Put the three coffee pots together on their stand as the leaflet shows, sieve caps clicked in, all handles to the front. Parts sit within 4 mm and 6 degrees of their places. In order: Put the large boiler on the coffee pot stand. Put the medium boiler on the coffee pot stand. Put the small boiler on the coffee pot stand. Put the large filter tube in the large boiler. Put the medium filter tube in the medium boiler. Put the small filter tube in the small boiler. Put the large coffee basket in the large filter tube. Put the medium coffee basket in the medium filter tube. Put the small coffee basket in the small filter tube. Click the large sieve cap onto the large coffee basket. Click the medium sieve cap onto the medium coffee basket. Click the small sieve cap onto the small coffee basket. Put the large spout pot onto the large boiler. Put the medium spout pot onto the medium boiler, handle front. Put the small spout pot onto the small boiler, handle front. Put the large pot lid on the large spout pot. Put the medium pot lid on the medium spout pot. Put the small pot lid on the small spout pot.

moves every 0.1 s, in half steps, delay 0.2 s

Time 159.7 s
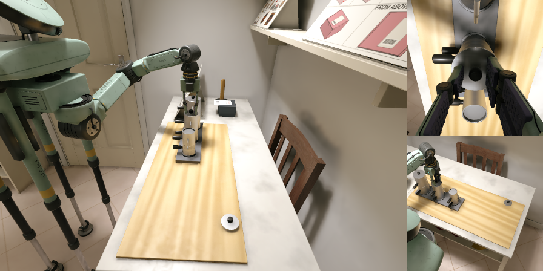C531 R487597472501600498600499498031e408566508

R529480412e553470464
R533500398e561482462
R534510396e562486460
R532518396500500500500e564490456
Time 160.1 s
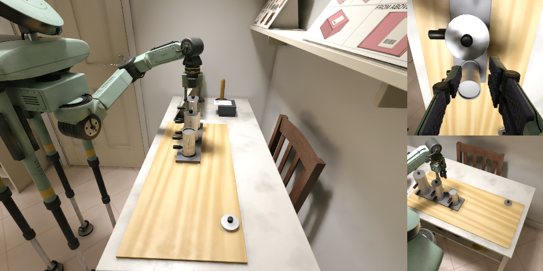C531 R491589459501600498600499498042e416559502

R532524396e565494454
R531526398e563498452
R531526398500500498500e562498447
R531528400e560500443
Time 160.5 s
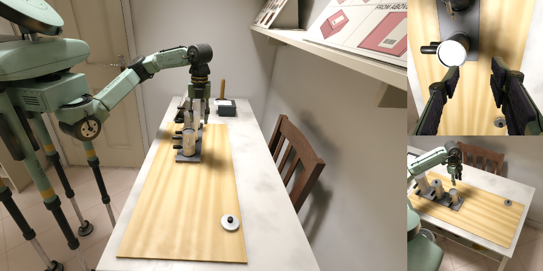C531 R498593436500600499600500498044e430557492

R533528398e561504437
R533528400e560506433
R533528398e557508428
R531528400e555510424
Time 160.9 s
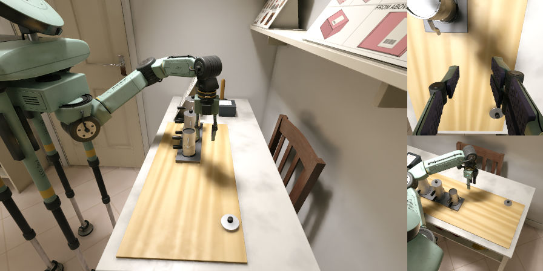C531 R504599414500600499600500498044e443557479

R532528396500500500500e552514418
R533528398e549516415
R533530400e541518414
R533532400e537520411
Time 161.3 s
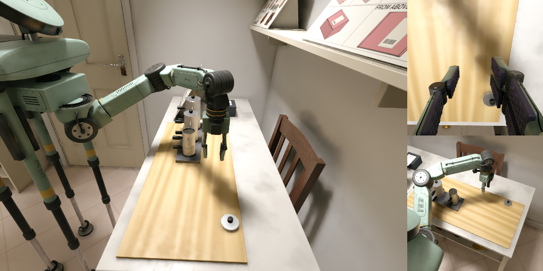C531 R512605389499600500600500498044e458560457

R531536400e534526406
R530540404500500498500e528528407
R529546410e522530408
R524550429
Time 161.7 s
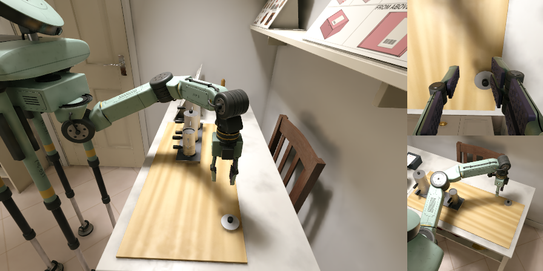C531 R518611370499600500600501498044e464563442

R518550450
R510532475
hold
hold
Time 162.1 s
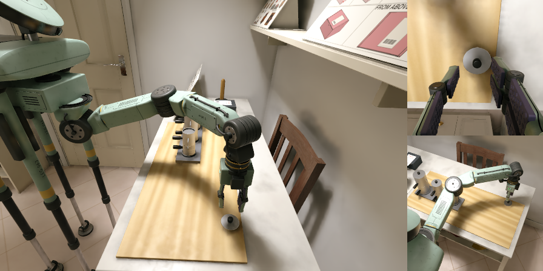C531 R523622354500600500600500498044e468570425

hold
R502528500500500500487
R500554500
R500560500
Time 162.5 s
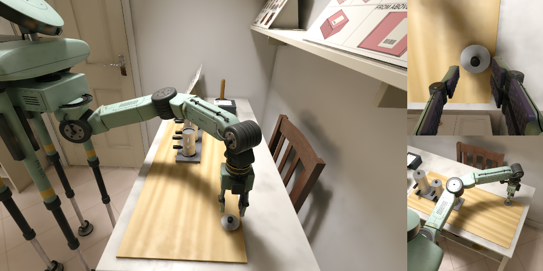C531 R523623353500600500600500498044e468572425

R500546500500500500483e503514507
R500526500
R500512500
hold
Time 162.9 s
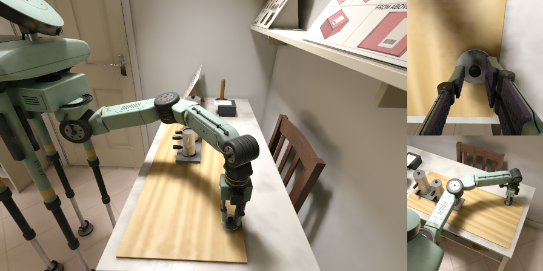C531 R523634353500600500600500498025e469576426

hold
R500498500500500500484
hold
R500500500
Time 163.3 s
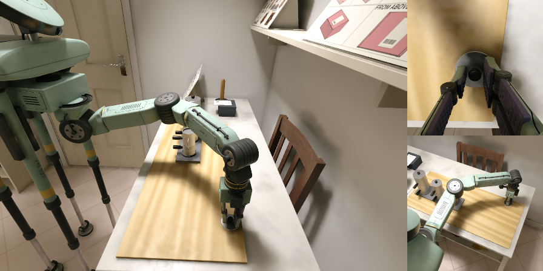C531 R523636353500600500600500498023e469576426

hold
hold
hold
hold
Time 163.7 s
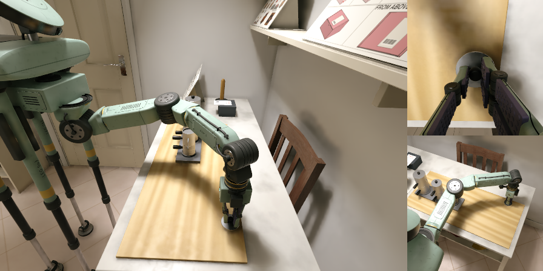C531 R523635354500600500600500498016e469576426

hold
R497476508
R491450519
R481436541
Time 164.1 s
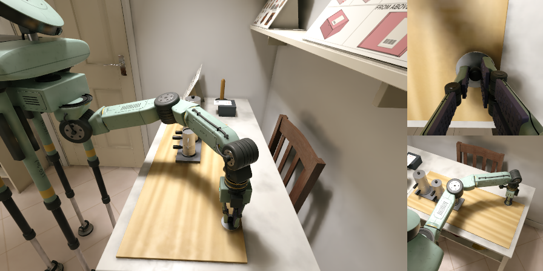C531 R523635354500600500600500498015e469576426

R473436566e482458570
R468440582e476456583
R463446585e472462584
R463452587e467468586
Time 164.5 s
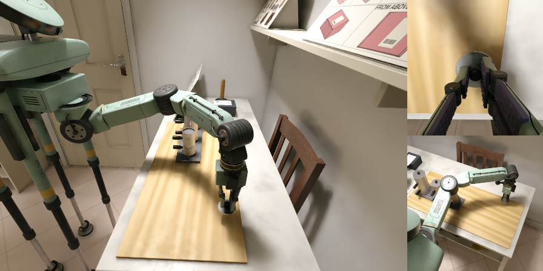C531 R520624362501600500600499498015e467569436

R462456591e463472585
R460458591e465490585
R460460591e468506582
R460462593e460502580
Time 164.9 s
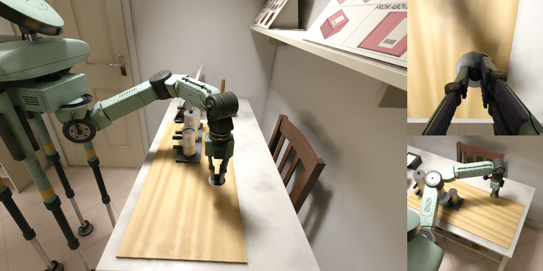C531 R511612383501600500600499498015e458562459

R462464591e453492573
R462462593e445488572
R460464595e442490569
R460466595e440494567
